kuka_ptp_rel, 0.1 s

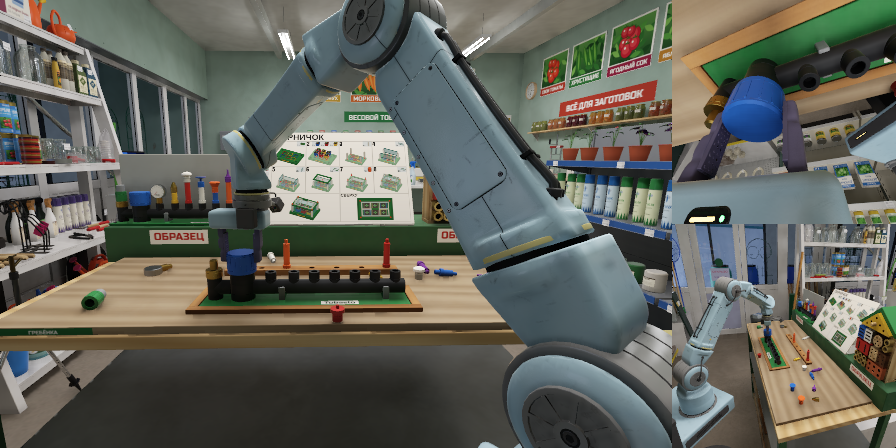R joints 10 31 9 90 -25 71 -147, 597 -42 108, 0 0 -100, -79 -61 0, 52. Torso joints 449. Base. Camera 42 324 288, 67 -72 -18, -73 -69 0

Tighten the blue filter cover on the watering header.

PTP_REL {A1 -2.28, A2 -0.11, A3 -2.55, A4 0.16, A5 1.54, A6 -0.11, A7 11.03}
GRIP(42.1)
